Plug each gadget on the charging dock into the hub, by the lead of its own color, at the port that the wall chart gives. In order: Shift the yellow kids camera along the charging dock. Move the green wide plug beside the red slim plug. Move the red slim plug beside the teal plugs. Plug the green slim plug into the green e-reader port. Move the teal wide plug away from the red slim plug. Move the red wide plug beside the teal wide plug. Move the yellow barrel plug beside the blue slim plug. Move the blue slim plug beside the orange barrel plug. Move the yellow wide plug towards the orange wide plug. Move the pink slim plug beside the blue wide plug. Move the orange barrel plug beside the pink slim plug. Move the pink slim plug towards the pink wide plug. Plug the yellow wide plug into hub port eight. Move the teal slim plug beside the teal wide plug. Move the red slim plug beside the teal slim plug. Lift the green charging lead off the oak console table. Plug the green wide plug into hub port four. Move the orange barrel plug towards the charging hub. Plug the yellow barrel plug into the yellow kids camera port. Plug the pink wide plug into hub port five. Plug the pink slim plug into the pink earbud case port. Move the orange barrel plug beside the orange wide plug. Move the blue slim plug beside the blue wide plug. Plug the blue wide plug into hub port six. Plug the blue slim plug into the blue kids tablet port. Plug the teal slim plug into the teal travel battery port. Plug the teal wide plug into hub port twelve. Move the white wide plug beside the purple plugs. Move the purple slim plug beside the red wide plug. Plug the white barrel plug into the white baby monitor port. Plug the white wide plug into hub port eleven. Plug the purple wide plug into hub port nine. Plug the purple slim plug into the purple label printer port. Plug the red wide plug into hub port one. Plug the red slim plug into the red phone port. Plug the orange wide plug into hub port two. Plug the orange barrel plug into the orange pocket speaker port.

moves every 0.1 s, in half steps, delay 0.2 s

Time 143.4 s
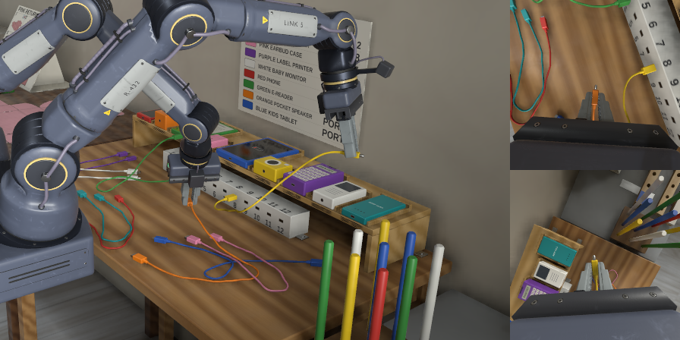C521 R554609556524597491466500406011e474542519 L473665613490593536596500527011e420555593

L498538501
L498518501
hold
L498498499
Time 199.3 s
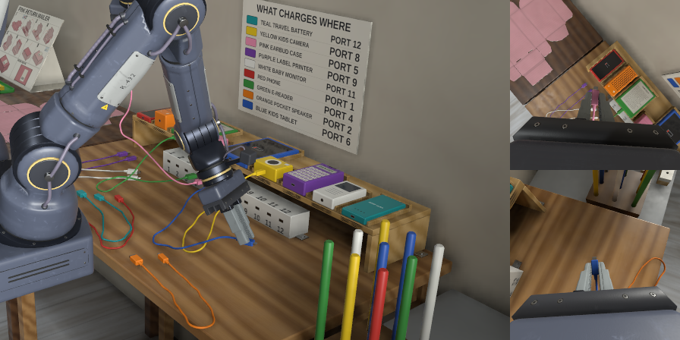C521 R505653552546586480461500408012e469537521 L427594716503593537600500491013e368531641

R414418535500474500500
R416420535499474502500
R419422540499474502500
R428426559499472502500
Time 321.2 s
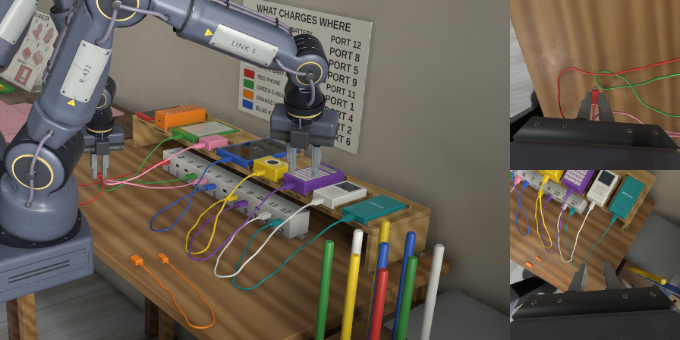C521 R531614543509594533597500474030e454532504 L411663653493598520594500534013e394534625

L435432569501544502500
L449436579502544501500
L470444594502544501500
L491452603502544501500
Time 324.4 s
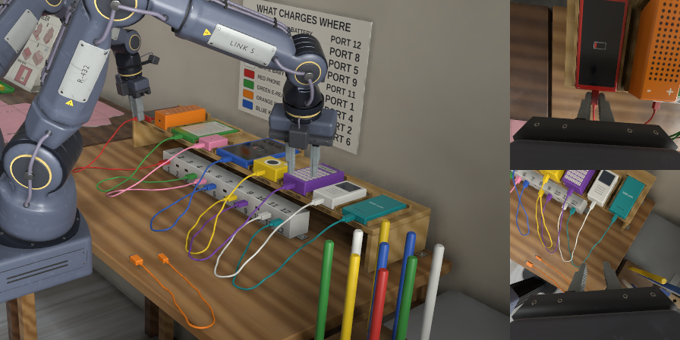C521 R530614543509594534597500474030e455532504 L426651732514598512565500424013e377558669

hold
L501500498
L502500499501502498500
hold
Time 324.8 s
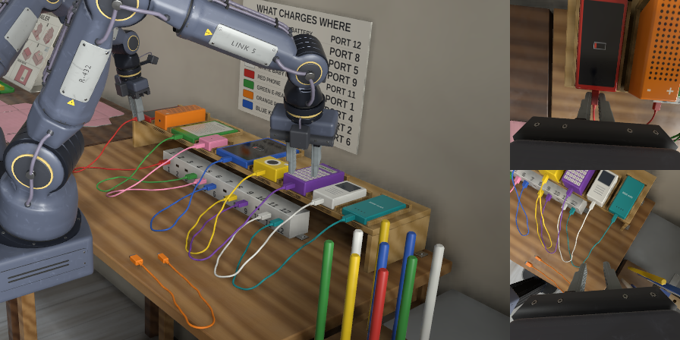C521 R531614543509594533597500474030e455532504 L426651732516598514565500424013e376556668

hold
L502500499501500498512
hold
hold
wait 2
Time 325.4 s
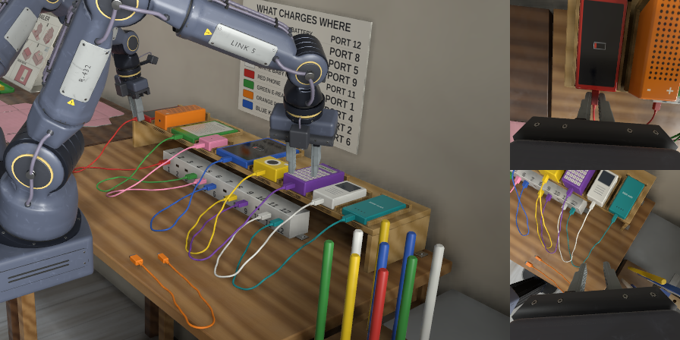C521 R531614543509594533597500474030e454532504 L426651732516598514565500424013e375556668

hold
L496494499500500500505
L492476492
L491458479501498498500
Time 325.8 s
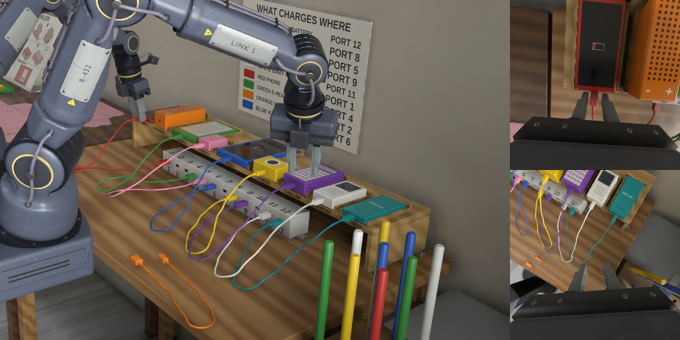C521 R531614543509594533597500474030e454532504 L426651732517598514564500424025e376556668

L497458443503490497500
L509470407503480497500
L517486382505476497500
L522494375505472495500
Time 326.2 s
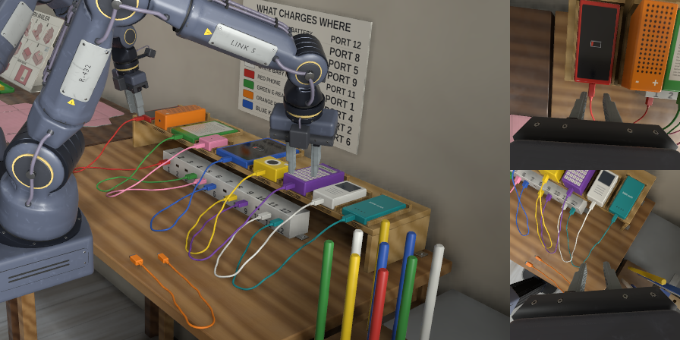C521 R530614543509594533597500474030e454531504 L425645727517597515567500426030e373550663

L523498369505472495500
L521498371505472497500
L521500371505472497500
L523500371505470497500
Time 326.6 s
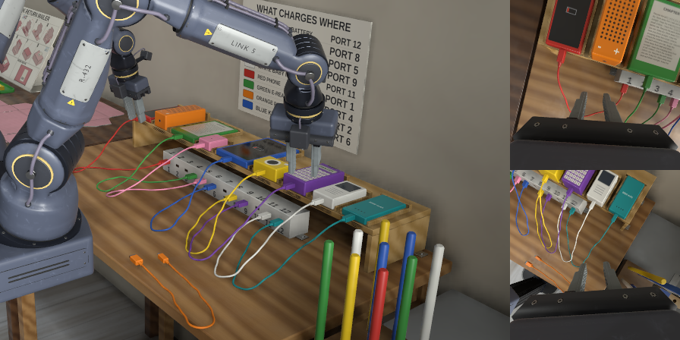C521 R531614543509594533597500474030e454532504 L430643701517596522580500440030e375537647

L522500373505472495500
L523498369505472497500
L523498369505470497500
L523498371507470498500
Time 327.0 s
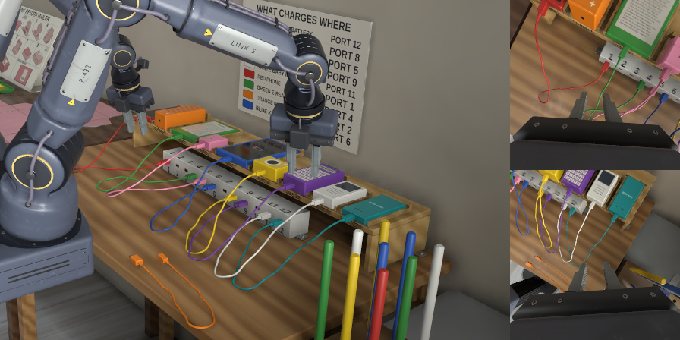C521 R531614543509594533597500474030e454532504 L434643675514595530590500457030e382530628

L520500373507472498500
L522500373507472498500
L523500371506472500500
L522500373506472500500
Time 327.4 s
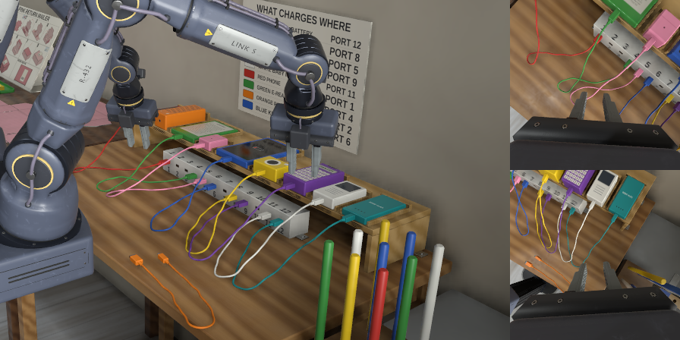C521 R531614543509594533597500474030e454532504 L439643648509593537597500477030e389529602

L520500373506472500500
L520500373504472499500
L522500373504472499500
L522500375506472500500
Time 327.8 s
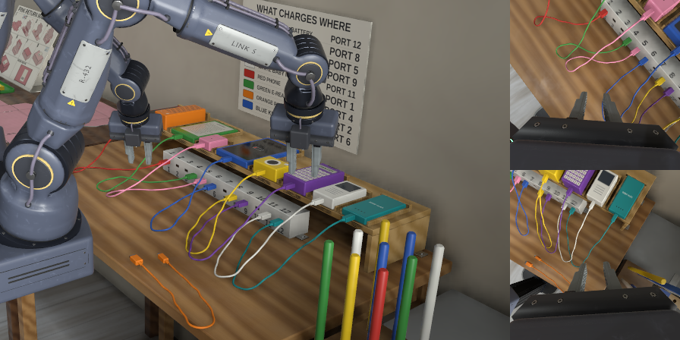C521 R531614543509594533597500474030e454532504 L444643621501590543600500498030e392534579

L521500371506472502500
L520498373506472502500
L522498375506472502500
L522502375506472502500
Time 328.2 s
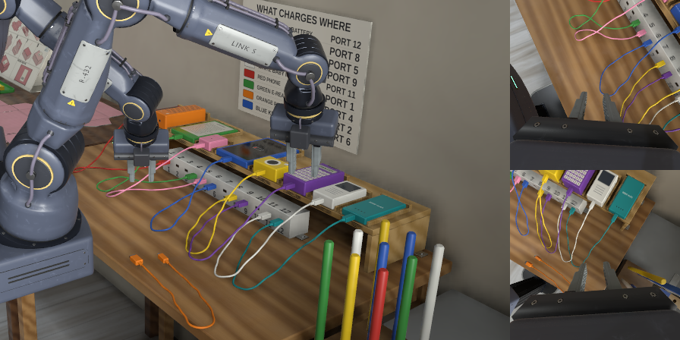C521 R531614543509594533597500474030e454532504 L449643594492588546598500518030e393542562

L518520389505472504500
L514540411505472504500e547574471
L508564446505472504500e555572488
L504578478506474502500e555564503
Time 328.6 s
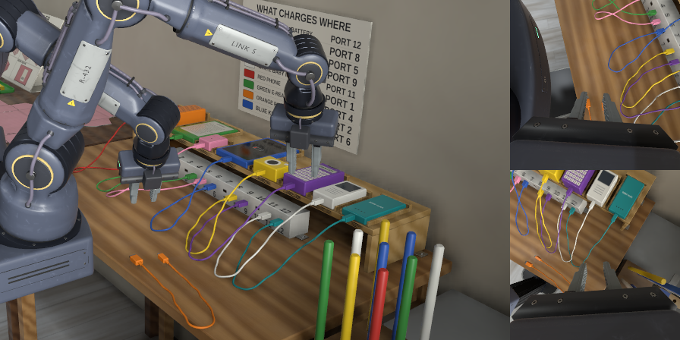C521 R531614543509594533597500474030e454532504 L453644568481586548593500538030e397555550

L501578496504478501500e552552516
L499564502502484501500e543540518
L498534501500492500500
L498510501500498500500
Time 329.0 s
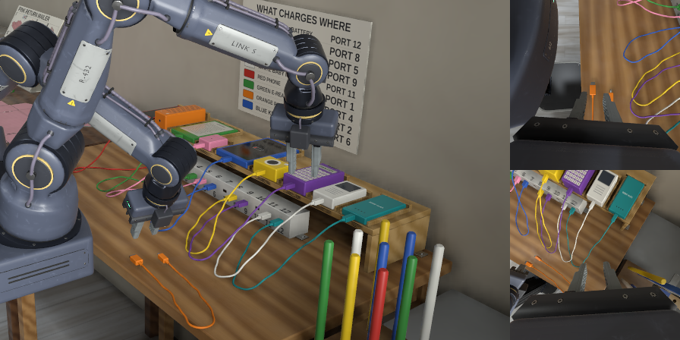C521 R531614543509594533597500474030e454532504 L455659560470583547584500554030e408569550

L498500499
hold
L498502501
L490516508500498500500e507502506
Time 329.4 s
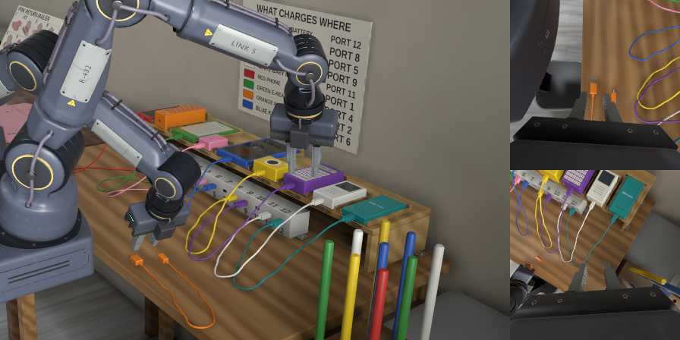C521 R531614543509594533597500474030e454531504 L455664561468583546582500557030e411571551

L483534516e511508507
L481540518500498500500
L483538516500498500500
L486532515
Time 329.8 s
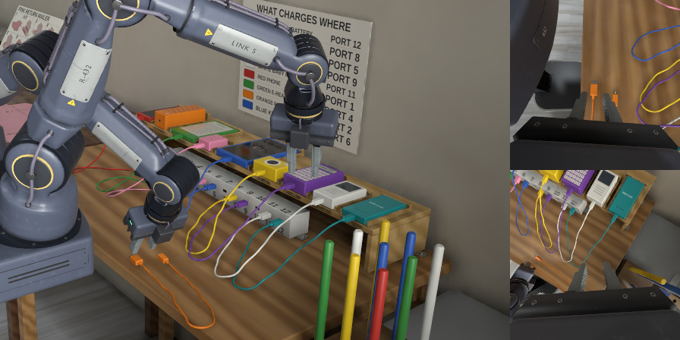C521 R531614543509594533597500474030e454531504 L453668562467583546581500558030e412572552

L486528515
L491514510
hold
hold
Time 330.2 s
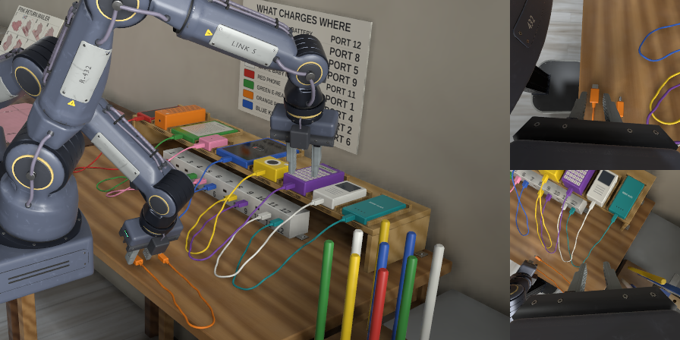C521 R531614543509594533597500474030e454532504 L451675565467583546581500559030e413574552

L498498499501500498470
hold
hold
hold
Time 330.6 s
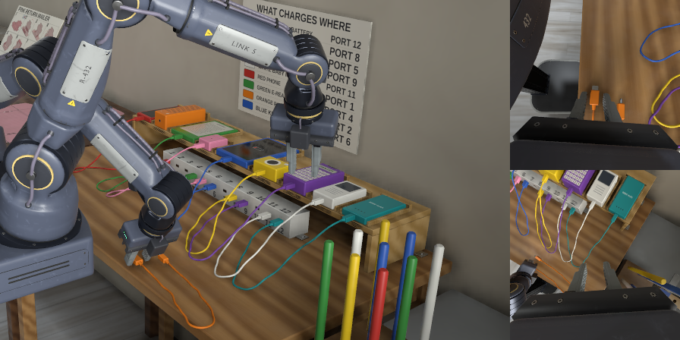C521 R531614543509594533597500474030e454532504 L450676566467583546581500559030e413574552

hold
hold
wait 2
L489480516500504500500
L479462532500510500500
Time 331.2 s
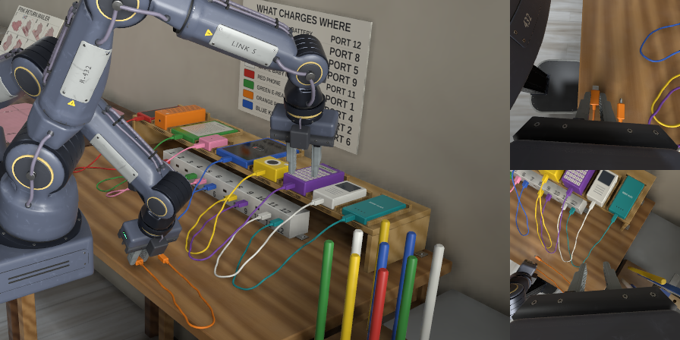C521 R531614543509594533597500474030e454532504 L450676566467583546581500559016e413574551

L471446546498516499500
L466436555500520500500
L460434564500522500500
L454442570502524501500
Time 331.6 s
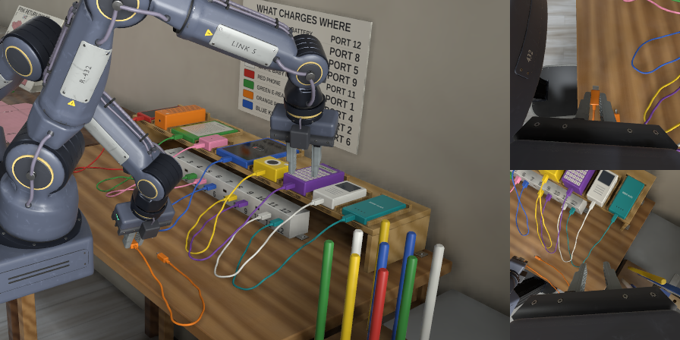C521 R531614543509594533597500474030e454532504 L446667573471583548586500552016e409566553

L448448585502530501500
L441454594500536500500
L438456597500538500500
L436458597502538501500
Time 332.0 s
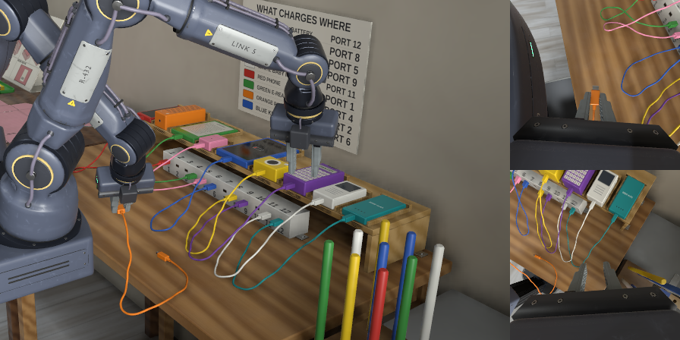C521 R531614543509594533597500474030e454532504 L437656589481583553594500534016e398549558

L436458599502538501500
L437458601502538501500
L439458604500538500500
L445462601501538498500e436454561
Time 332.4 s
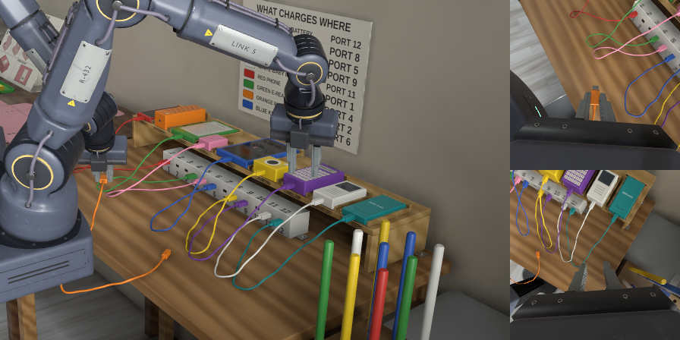C521 R531614543509594533597500474030e454532504 L424647610496583556600500506016e385535566

L474474605502540499500e466470557
L507488610502542501500e509490544
L536502611502540501500e550506536
L554510608502538499500
